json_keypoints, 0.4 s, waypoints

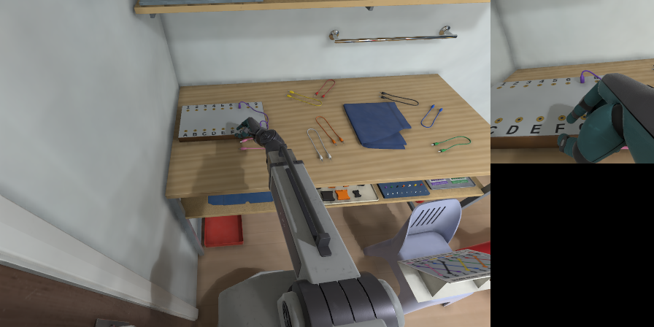R 731 139 895, 31 66 -68, 95 -28 16, 4, tips 15 32 122, 15 64 122, 6 36 86, -9 32 79, -18 32 70. Base. Head -5 53. Camera 28 165 1606, 60 -5 -80, -8 -100 0
{"arm": {"points": [694.3, 59.4, 977.3, 720.0, 142.3, 893.5, 742.3, 135.7, 897.2], "thumb": [14.6, 31.7, 122.0], "index": [15.5, 63.9, 122.5], "middle": [6.4, 36.5, 85.8], "ring": [-9.0, 31.6, 78.5], "little": [-18.2, 32.5, 70.1]}, "base": [0.0, 0.0, 0.000], "head": [-0.081, 0.929]}

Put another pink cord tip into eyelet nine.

{"arm": {"points": [686.0, -17.5, 959.7, 670.1, 68.8, 876.9, 694.4, 69.3, 876.3], "index": [15.3, 64.5, 122.6], "middle": [6.4, 36.2, 86.5], "ring": [-9.0, 31.4, 77.9], "little": [-18.0, 32.9, 70.7]}, "base": [-0.1, 0.1, 0.000]}
